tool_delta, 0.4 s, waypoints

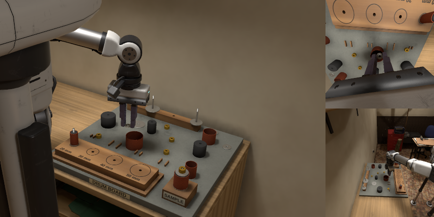R -66 536 934, 0 100 1, -98 0 19, 18. Base. Camera 1455, 3 46 89, 100 -7 0

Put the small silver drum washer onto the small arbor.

R541594486500501520495 B500500500
